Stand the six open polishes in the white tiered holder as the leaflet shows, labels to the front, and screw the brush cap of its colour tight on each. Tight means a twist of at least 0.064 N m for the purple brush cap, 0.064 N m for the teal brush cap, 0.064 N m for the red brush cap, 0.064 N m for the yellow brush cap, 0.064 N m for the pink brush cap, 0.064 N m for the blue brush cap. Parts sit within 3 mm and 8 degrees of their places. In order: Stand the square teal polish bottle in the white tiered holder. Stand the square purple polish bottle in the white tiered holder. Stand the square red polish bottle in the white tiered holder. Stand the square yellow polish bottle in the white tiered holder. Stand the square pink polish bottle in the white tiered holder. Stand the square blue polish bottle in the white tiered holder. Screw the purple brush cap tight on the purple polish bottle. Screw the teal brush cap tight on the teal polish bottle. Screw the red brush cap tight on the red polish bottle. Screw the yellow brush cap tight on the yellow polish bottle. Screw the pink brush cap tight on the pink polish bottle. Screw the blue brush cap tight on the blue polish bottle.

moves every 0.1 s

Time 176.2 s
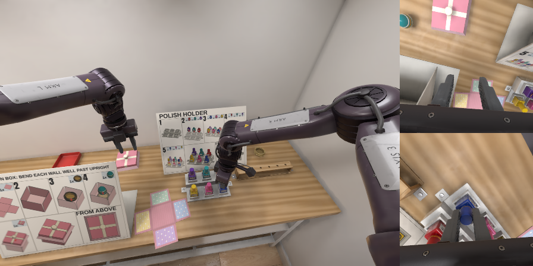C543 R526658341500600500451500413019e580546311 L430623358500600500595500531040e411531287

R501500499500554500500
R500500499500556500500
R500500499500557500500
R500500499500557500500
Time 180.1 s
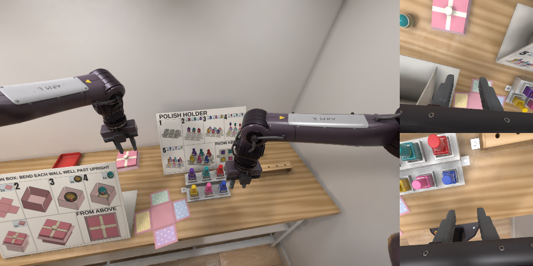C543 R537639327500600500600500509035e601546299 L430623358500600500595500531040e411532287

R518484476500493500500e517488483
R512489483500495499500e511493489
R506494491e504496496
R502498497499499500500e499498500
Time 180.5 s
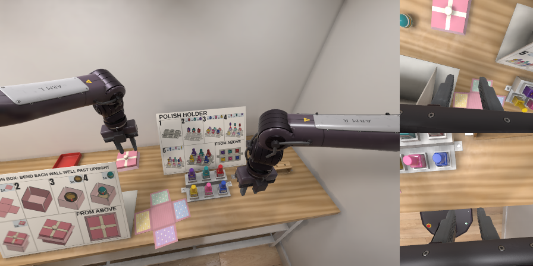C542 R543634320500600501599500517035e608542293 L430623358500600500595500531040e411532288

R500500499
hold
hold
hold
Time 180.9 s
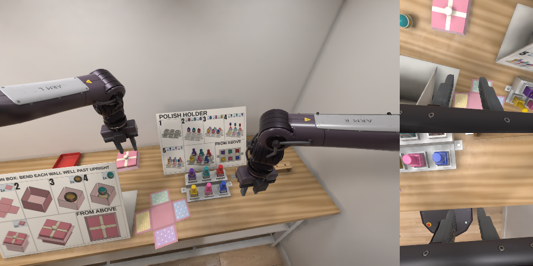C543 R543634319500600500599500517035e608542293 L430623358500600500595500531040e411532287

hold
hold
hold
hold
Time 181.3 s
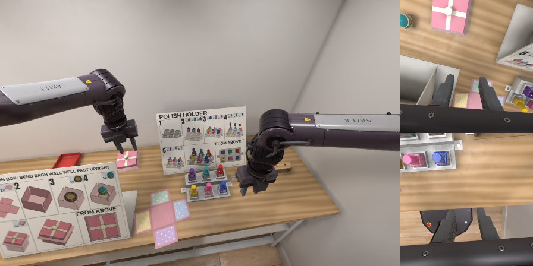C543 R543634319500600500599500517035e608542293 L430623358500600500595500531040e411532287

hold
hold
hold
hold
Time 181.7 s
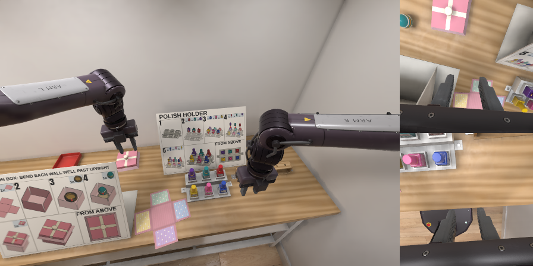C543 R543634319500600500599500517035e608542293 L430623358500600500595500531040e411532287

done
